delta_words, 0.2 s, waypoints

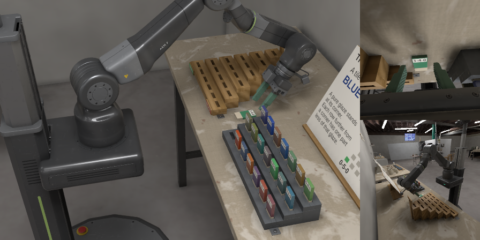R 242 934 1355, -56 82 -14, 23 0 -97, 52. Base. Camera 1802, -2 59 80, 100 3 0

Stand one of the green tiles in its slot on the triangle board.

R left 7 down 12 near 2 B500500500
